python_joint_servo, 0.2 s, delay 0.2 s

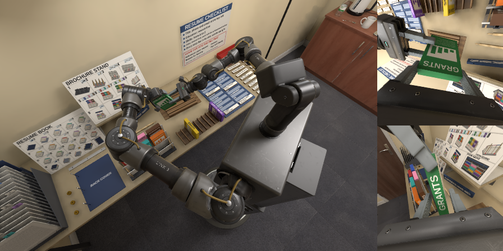R joints 74 51 -100 114 -5 -20 -106, 588 -139 334, 61 66 -44, 76 -65 7, 44. L joints 95 7 -99 72 -45 15 127, 628 -85 384, 11 -60 -79, 60 67 -43, 95. Torso joints 920. Base. Camera 120 348 1184, 28 -40 -87, -85 -53 -3
right.servo_j([1.287, 0.890, -1.746, 1.990, -0.080, -0.345, -1.847])
right.gripper.move(0.044)
left.servo_j([1.661, 0.119, -1.736, 1.255, -0.792, 0.259, 2.224])
left.gripper.move(0.095)
torso.move(0.920)
base.move(0.000, 0.000, 0.000)

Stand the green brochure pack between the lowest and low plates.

right.servo_j([1.282, 1.085, -1.747, 2.188, -0.082, -0.354, -1.884])
left.servo_j([1.723, 0.279, -1.739, 1.494, -0.837, 0.158, 2.309])
left.gripper.move(0.085)
torso.move(0.921)
